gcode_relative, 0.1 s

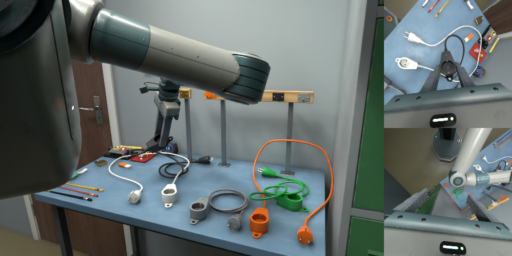R 513 101 637, 0 0 -100, 0 100 0, 128. L 378 569 172, -14 33 -93, -4 94 34, 49. Camera 149 -390 494, 33 90 -28, 93 -36 -5

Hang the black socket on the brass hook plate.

T2 G91 G1 X3.1 Y2.3 Z12.1 A-0.2 B-4.2 C3.7 S39.1
